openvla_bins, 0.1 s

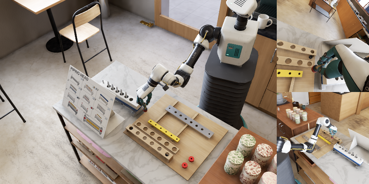R 39 71 1559, 5 70 71, -90 34 -27, 3, tips 14 36 125, 25 53 126, 6 55 125, -10 43 56, -22 41 51. Base. Camera 2160, -6 -69 -73

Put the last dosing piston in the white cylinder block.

117 115 136 128 127 126 0 128 128 128 128 128 128 128 128 128 128 128 128 128 128 128 128 128 128
